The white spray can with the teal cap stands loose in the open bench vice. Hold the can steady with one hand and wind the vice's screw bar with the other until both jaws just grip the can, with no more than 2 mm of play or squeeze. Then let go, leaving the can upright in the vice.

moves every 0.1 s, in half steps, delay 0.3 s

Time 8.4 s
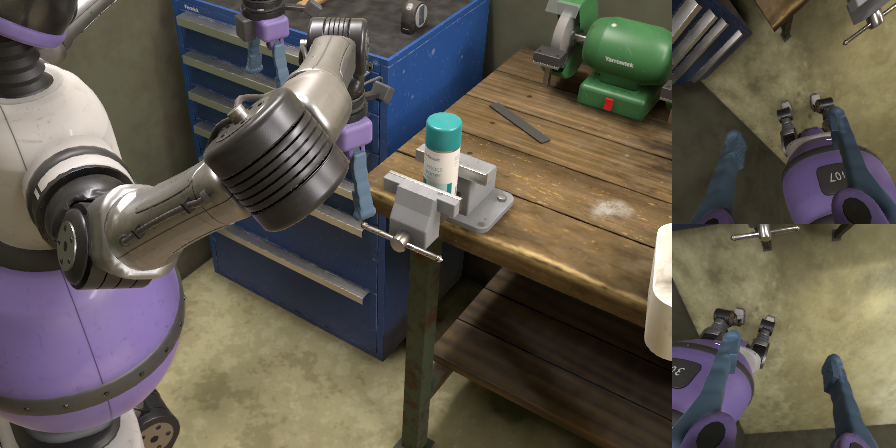C538 R495660470500600500552500415100e483593391 L464662552500600500553500415100e405624603

hold
R500502500502500500500 L502500500
R502502500504502500500 L504502498500502498500
R506506502508504502500 L510502496502504494500
R508510504512506502500 L516504496502504492500
R508508502510504502500e496506484 L514502496502504494500
R504502500506502502500e482482498 L508502498
R500500502e472464510
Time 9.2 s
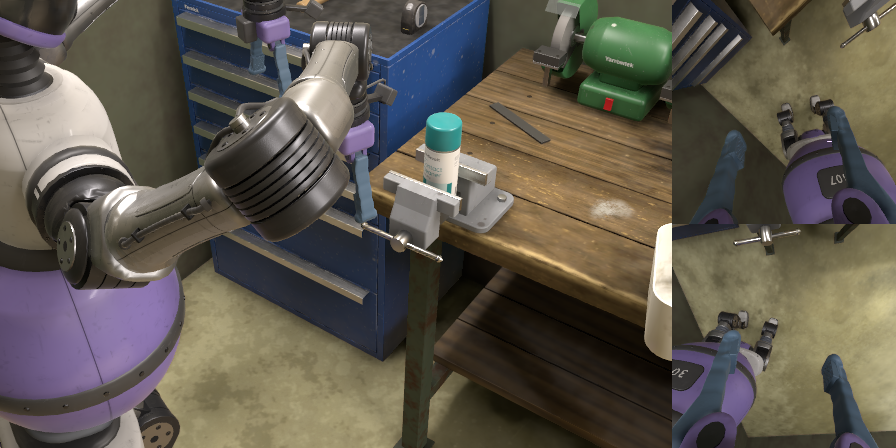C538 R496662470499600506550506414100e483595389 L466663551504600501551499414100e406624603

Re468458516
R502502500502502500460e472468512 L502500500500500498500
R510508502512506502460e496508482 L516504496500504492500
R516514504524510502460e517548454 L530506492502510486500
R520520506532512504500e517562442 L538508488504512484500
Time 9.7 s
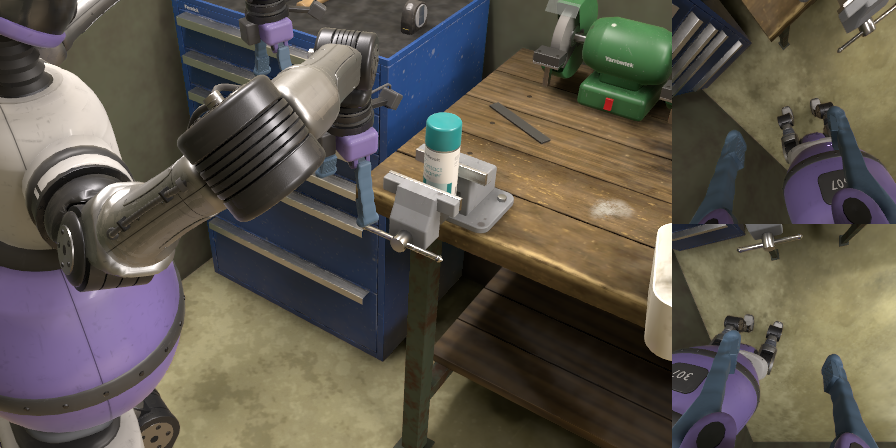C538 R497662471499600509549508413100e478589390 L468663551505600501550499413100e406624602

R522522508534514504460e511560444 L540510489504512482500
R522522508534514502460 L540510491504512480500
R522520508534514502460 L540510493504512480500
R522520508534514500460 L542510491504512480500
R522520510534516500469 L542510489504512480500
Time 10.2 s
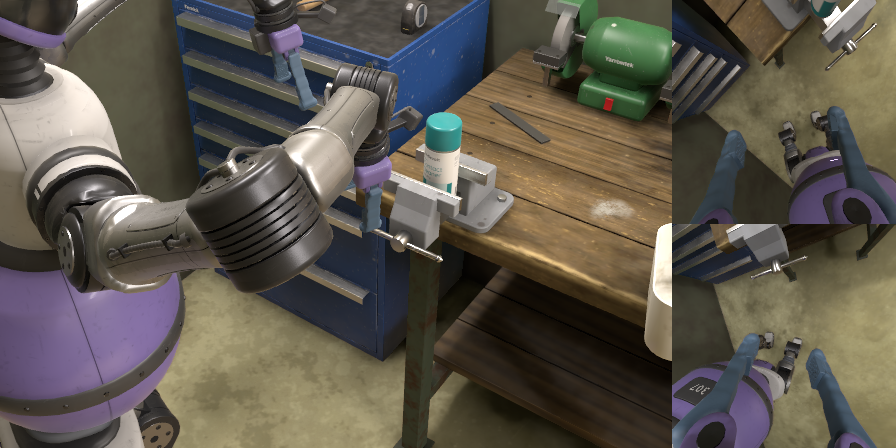C538 R502667472498594534539532414060e479599379 L476665548519598503541495409100e408626601

R522522510534516500500 L540510489504512480500
R522522510534516500500 L540510491504512480500
R522522510532516500500 L540510491502512480500
R522524510532516498500 L540512491502514480500
R522524510534516498500 L540512491504512480500
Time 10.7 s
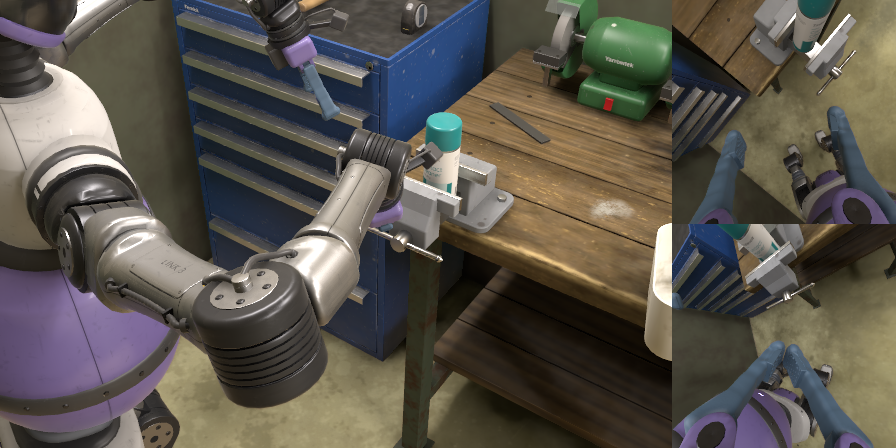C538 R508673475505576565526562426000e479623364 L489668545539592504527492404100e411629600

R520524512534518498500 L540510491504512480500
R520526512532518498500 L540510489504512480500
R518526514532518498500e470610498 L540512491504512480500
R518528516530520500500e472588502 L540512493504512480500
R518532518530520500500 L540512493504512480500
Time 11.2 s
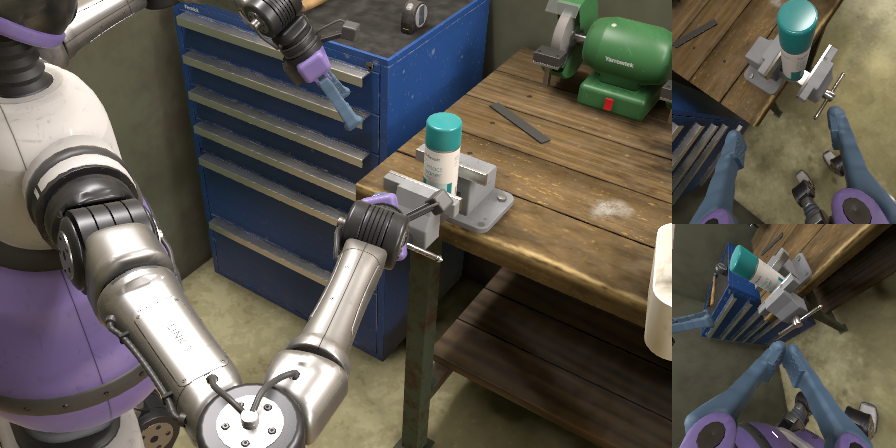C538 R514680478518552584516583446000e474655358 L500671542556583501514491401100e413633599

R516532520532520498500 L540512491504512480500
R514534524530522500500 L538514490504512482500
R512536528530524502500 L536514490504512482500
R508538534528524500500 L538514492502512480500
R504540538526522500500 L536514492502512480500
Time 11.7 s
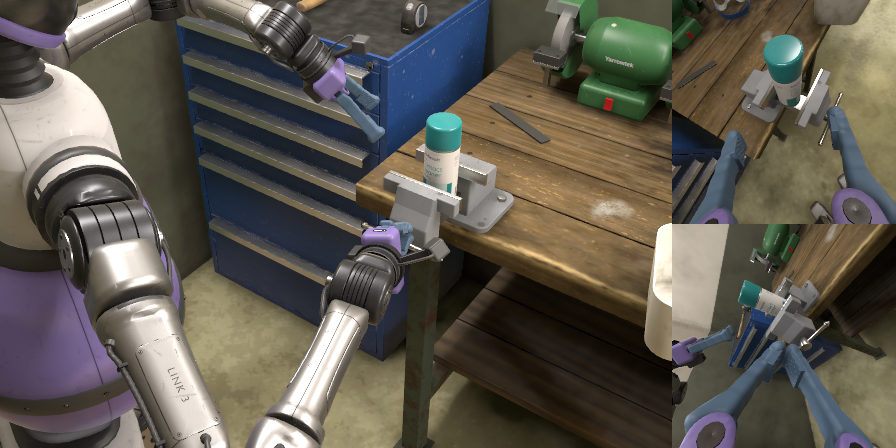C538 R518688483533528590509594468000e467676360 L510674540568573497502494400100e415637598

R499538544524520502500 L532514494504512482500
R493534546520520504500 L528512494504510486500
R491528546514518504500 L522510496502508488500
R489522540510512504500 L516510496500506490500
R492514532508508502500e449532567 L514508498500504492500
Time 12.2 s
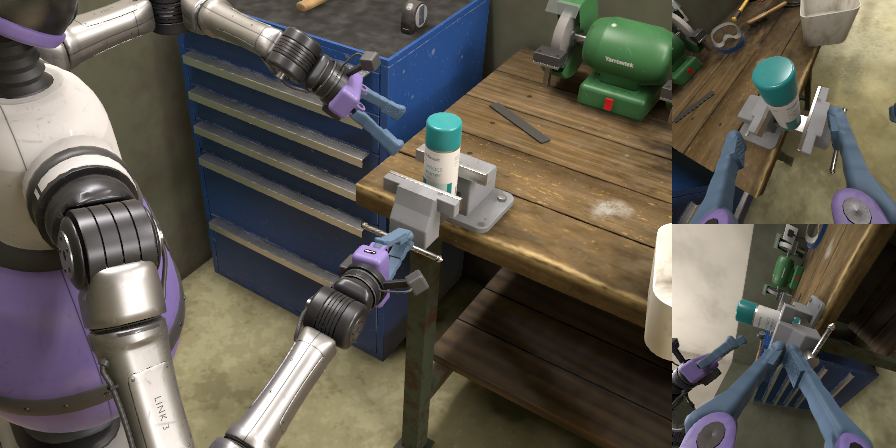C538 R519699495553504585502600493000e443716386 L521679538580560490489499401100e417645597

R494510522504506502500 L510504498
R494506514502504502500 L504502498502502498500
hold
L500500500500500498500
hold
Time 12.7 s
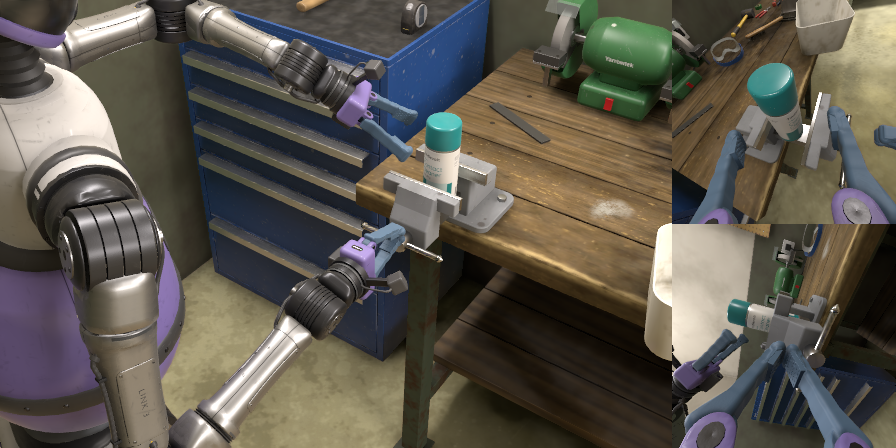C538 R517703503559500581500600500000e431724403 L524680537583555488485500401100e418648596

hold
R500500506 L508504500
R502500512 L518510500
R502502522 L530520498
R500504532e489510544 L538526498500500500485
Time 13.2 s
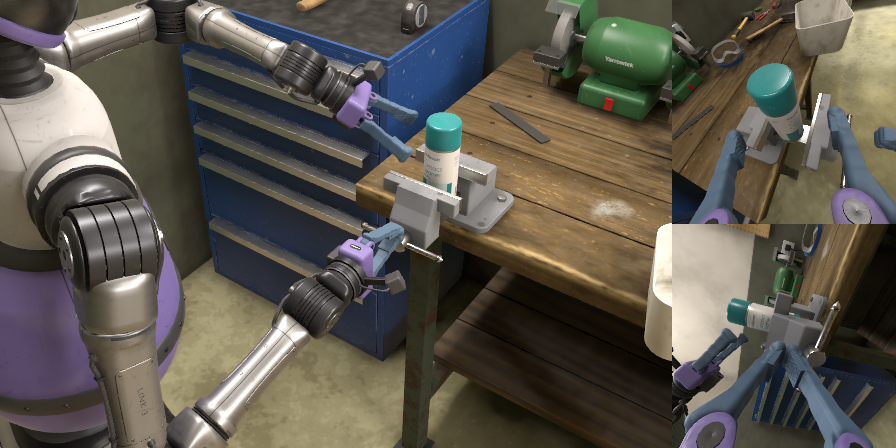C538 R517703503559500581500600500000e430724403 L524680537583554488485500401100e418648596

R498506538e483510552 L542530497
R493506540e481508552 L542530497
R490512538e477508550 L536524494
R486514534e475504540 L528518496
R484514528e478502528 L518512498
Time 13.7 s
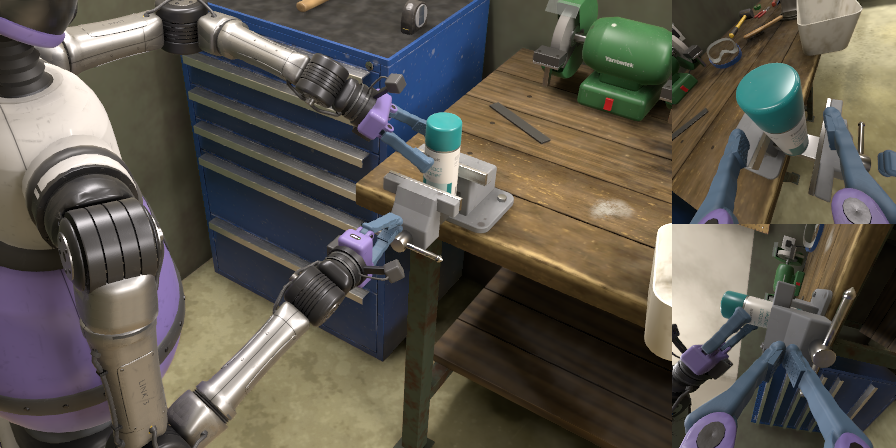C538 R517704511559500581500600500000e429726412 L534687536583554488485500401085e422651591

R484512520e478500520 L512506498500500500472
R488510510e482500514
R492506504e486500508
R496504502 L500500500500500500496
hold
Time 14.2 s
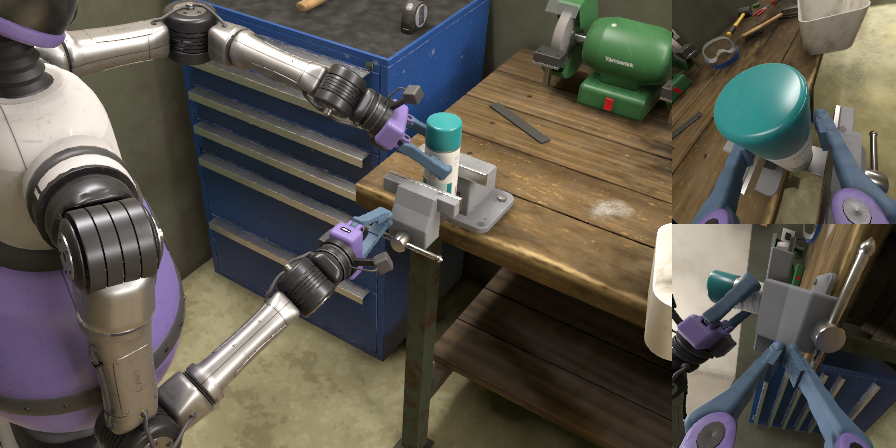C538 R513707519559500581500600500000e423727422 L540691536583554488485500401060e427653585

hold
hold
R498506502
R494514504
R490524506
R490534508
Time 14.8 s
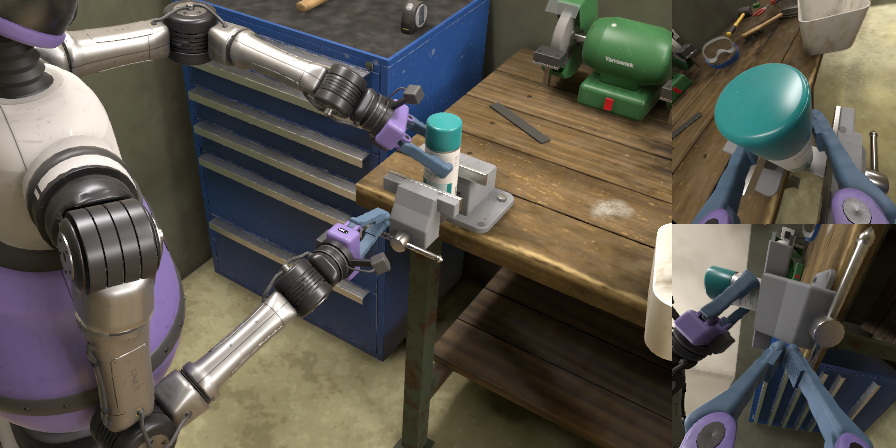C538 R512708519559500581500600500000e421727423 L540691536583554488485500401059e427653585

R496546504
R502568500
R518578490
R540572477
R558552461
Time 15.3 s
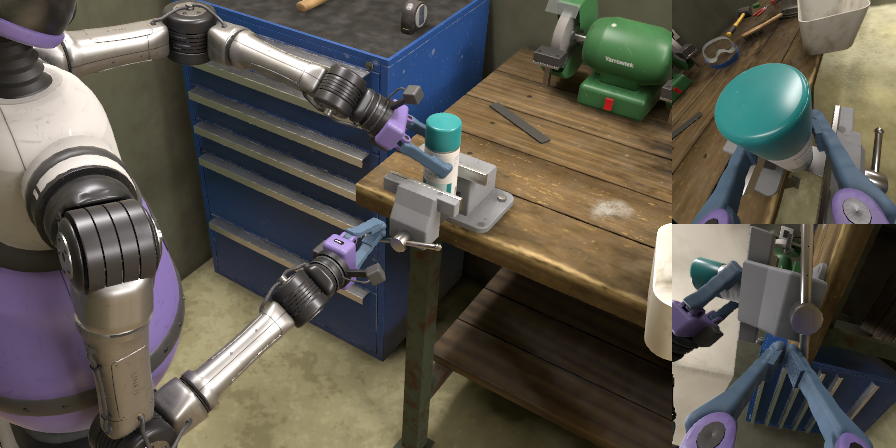C538 R511718520559499580501600501000e423727417 L540691535583554488485500401059e427653585

R571528451
R573496449
R571464449
R552432463
R532414482
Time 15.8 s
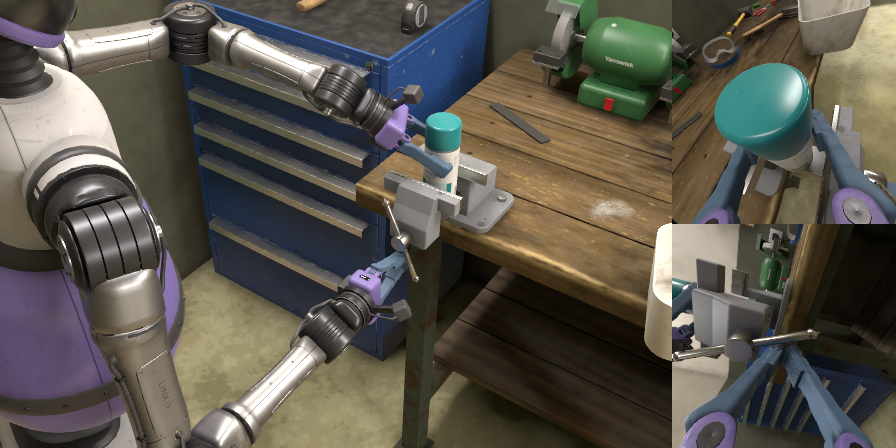C538 R524728511558501581500600499000e443723402 L540691536583554488485500401059e427653585

R504410504
R484408520
R462426536504502498500
R443452545
R433484551
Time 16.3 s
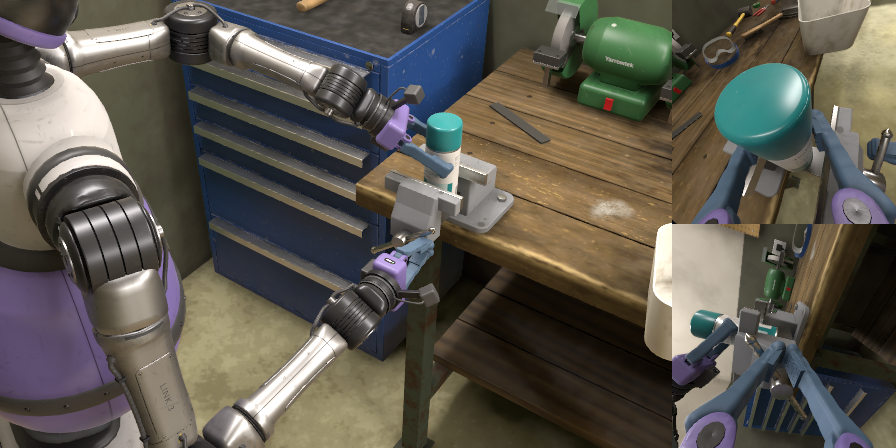C538 R528709508559502581499600498000e440725408 L540691535583554488485500401059e427653585

R429516553e427504551
R439546545e442500525
R456572535e470498498
R484586516e506498474
R508590498
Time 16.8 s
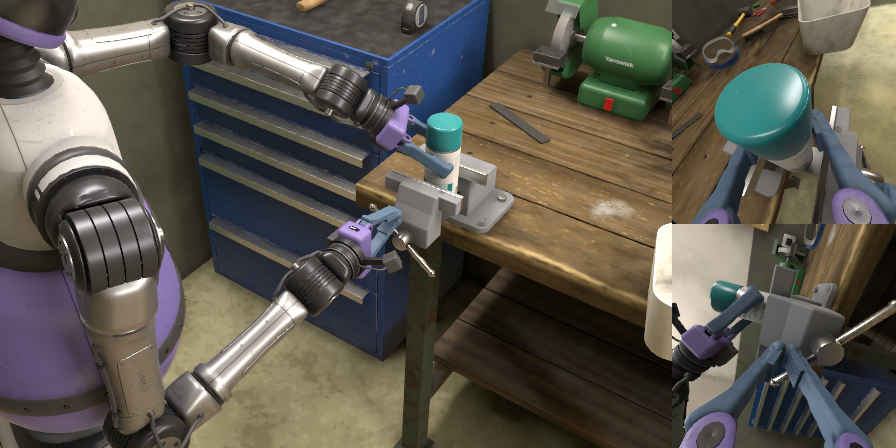C538 R514708519560499580501600500000e423727423 L540691535583554488485500401059e427653585

R532586480
R554564465
R569536453
R575504447
R571468449
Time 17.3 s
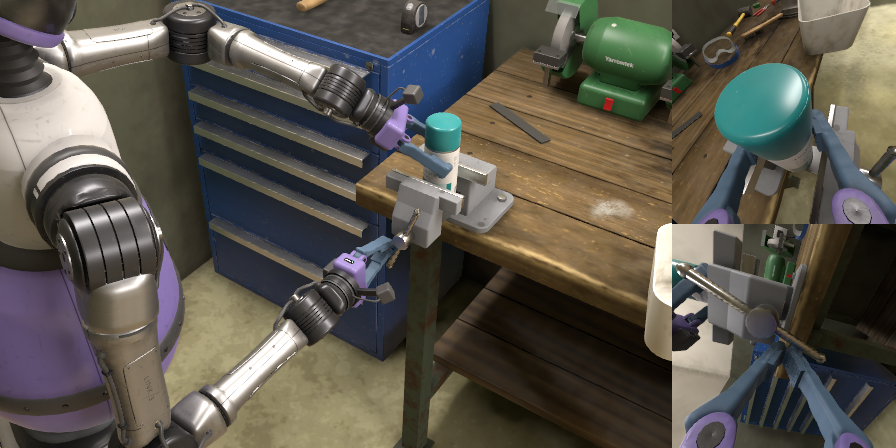C538 R517727518559499581501600501000e435726410 L540691536583554488485500401059e427653585

R559440459
R536418478
R510410498
R486408516
R466420532
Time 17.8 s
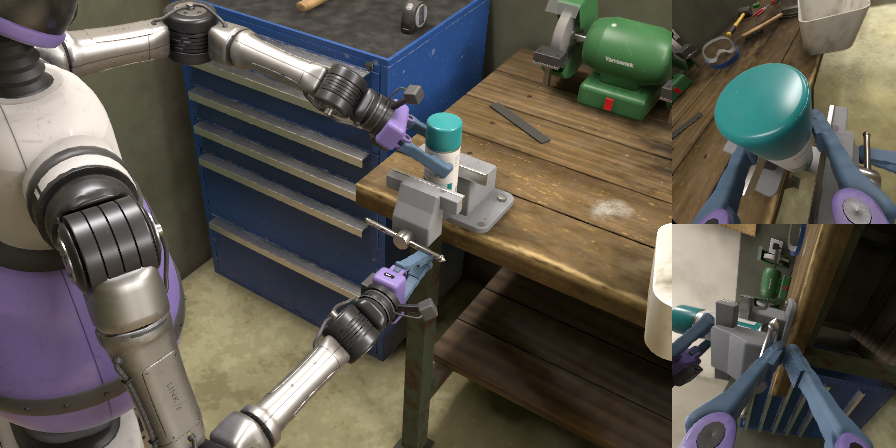C538 R531719508559502581499600499000e445723403 L540691536583554488485500401059e427653585

R445450543
R433478549
R431512551
R437542547e442500525
R454570535e464500504
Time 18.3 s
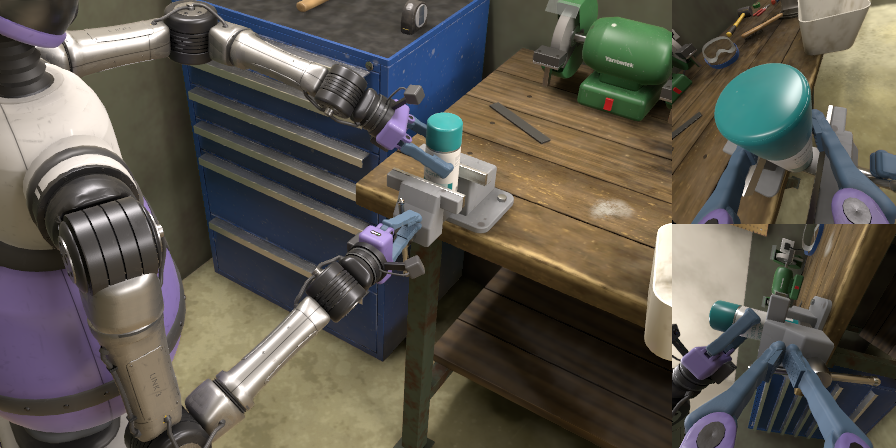C538 R523704514560500580500600500000e434727418 L540691535583554488485500401059e427653585

R478586522
R504590502
R526592484
R552568467
R569542453
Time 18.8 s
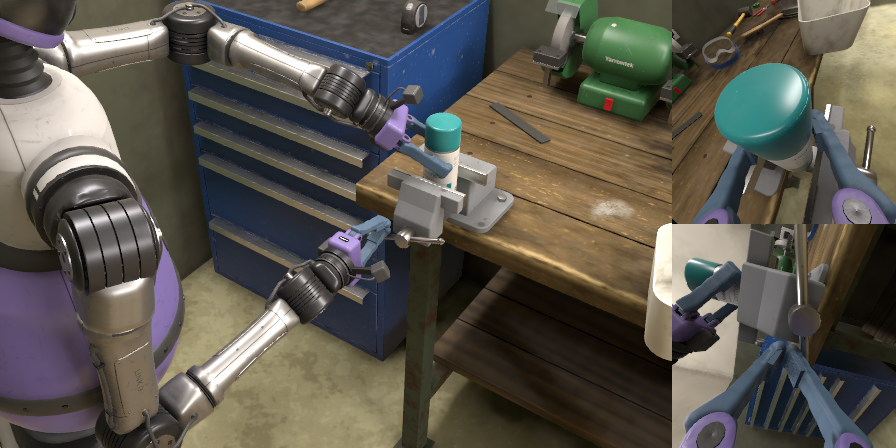C538 R513717522560498580501600501000e423727422 L540691535583554488485500401059e427653585

R573510447
R573480445
R561446455
R542422475
R516412496
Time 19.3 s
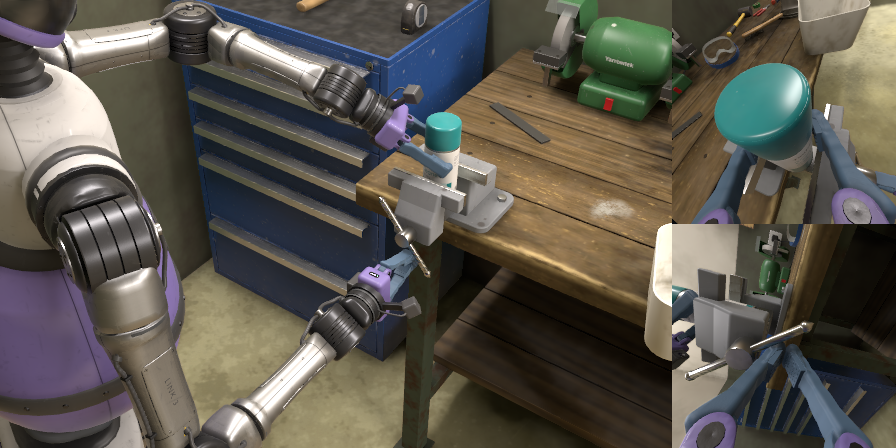C538 R526727513559500581500600500000e443724406 L540691536583554487485500401059e427653585

R492408512
R470418528
R449442541
R435474549
R429504553
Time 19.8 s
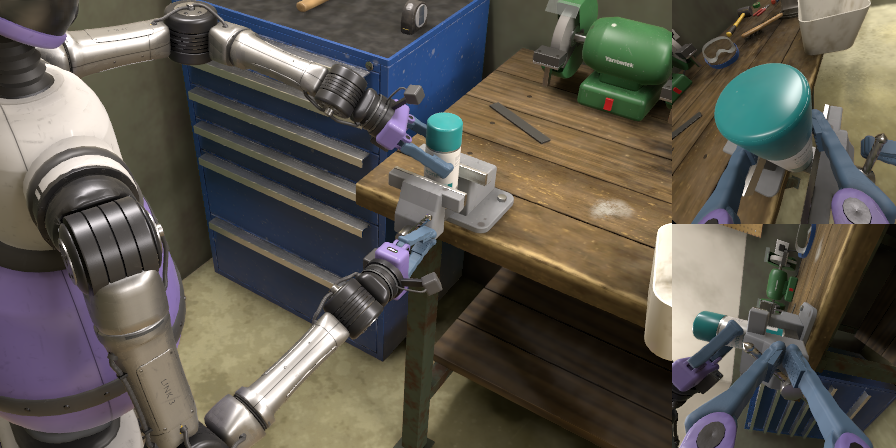C538 R530709511559501581499600499000e442725410 L540691535583554488485500401059e427653585

R433536549e438500531
R447564539e456498509
R472578524
R494580508
R508576496
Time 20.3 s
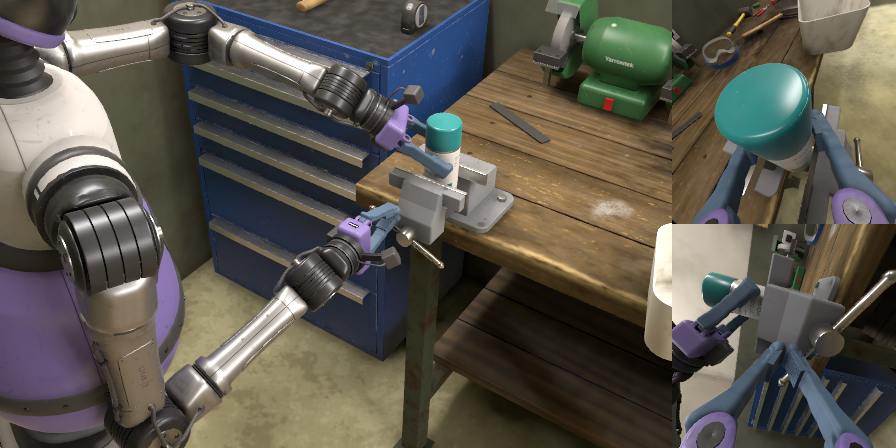C538 R514710523560499580501600500000e423727426 L540691535583554488485500401059e427653585

R520562488
R524540482
R524530482
R518520486
R512512490
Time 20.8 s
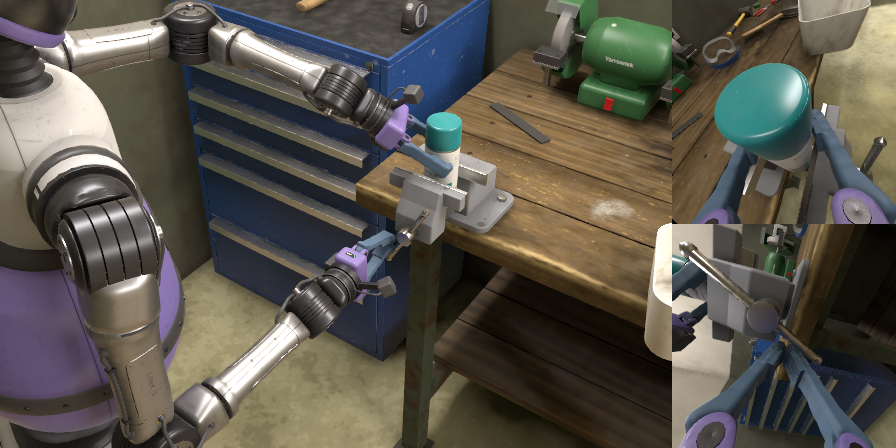C538 R516724523559499581501600501000e430727418 L540691536583554488485500401059e427653585

hold
R504504494
hold
hold
R500500494 L500500498500500500540
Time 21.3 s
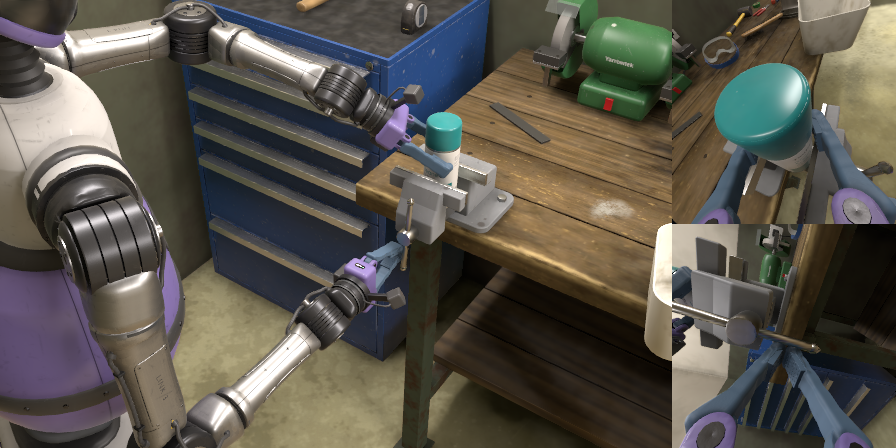C538 R519728520559500581500600500000e436726413 L540691536583554487485500401059e427653585

R498500490
R494500484
R488500480 L498500500
R484500478 L494496502
R482500476500500500540 L486490506
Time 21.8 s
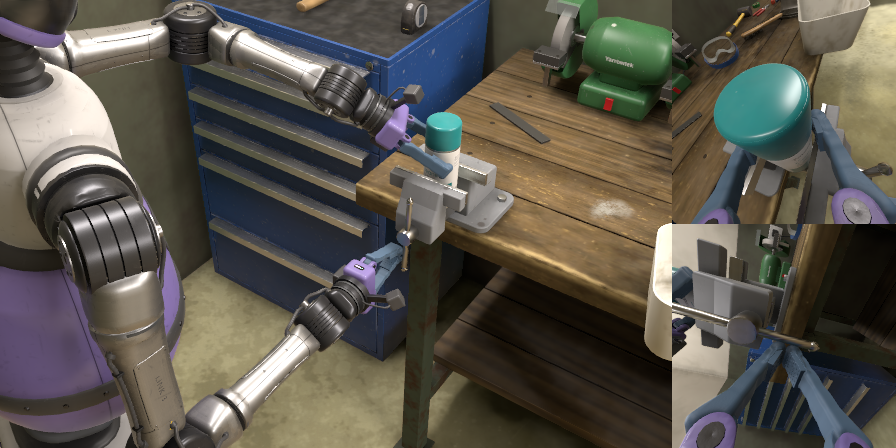C538 R518728519559500581500600500000e436726412 L540691535583554487485500401071e427653585

R482500474500500500540 L472480506
R480500476500500500540 L458472505
R480500476500500500540 L444464507
R484500478500500500540 L436458509
R486500482500500500540 L436458509
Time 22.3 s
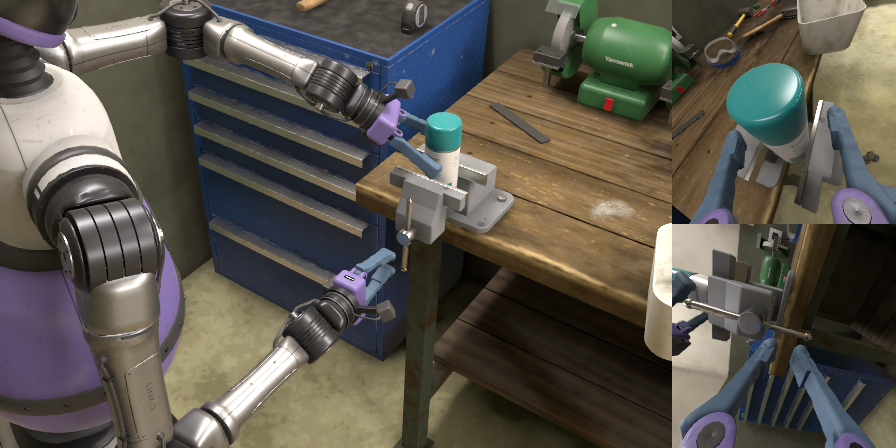C538 R513728512559500581500600500041e431725404 L534687536583554488485500401099e423651590

R490500486500500500520 L444464507
R494500490 L460472505
R496500494 L476484504
L488494502
hold
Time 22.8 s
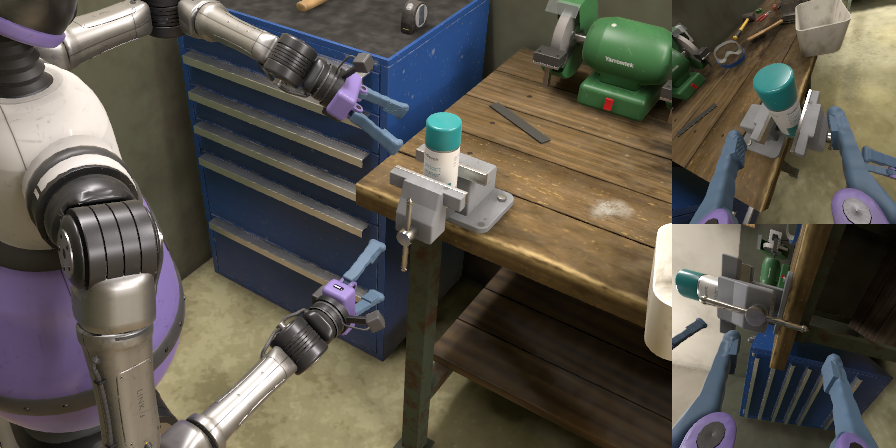C538 R510728507559500581500600500100e428723399 L518676539583554488485500401099e413646600

R500500500 L500500500
hold
hold
hold
hold
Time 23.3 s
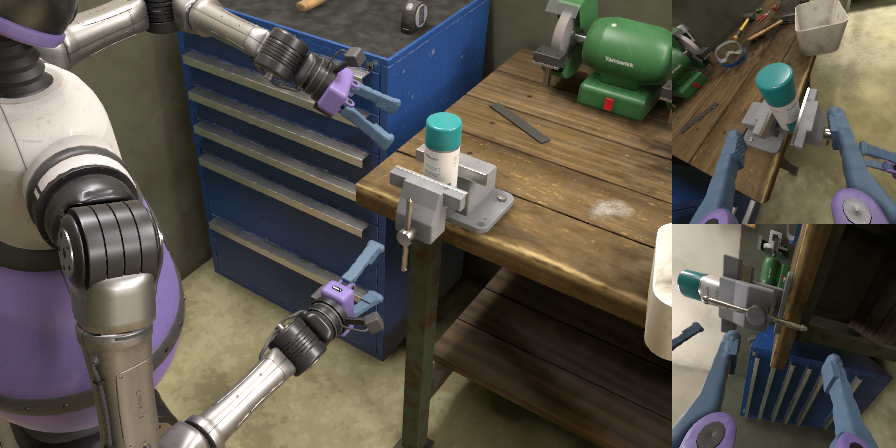C538 R509728507559500581500600500100e428723399 L517676539583554487485500401099e412645601

hold
hold
hold
hold
hold
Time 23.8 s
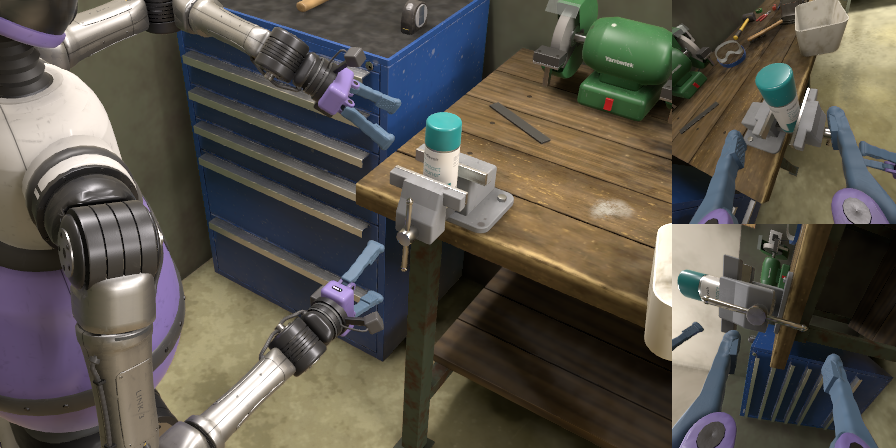C538 R509728507559500581500600500100e428723399 L517676539583554487485500401099e412645601

done
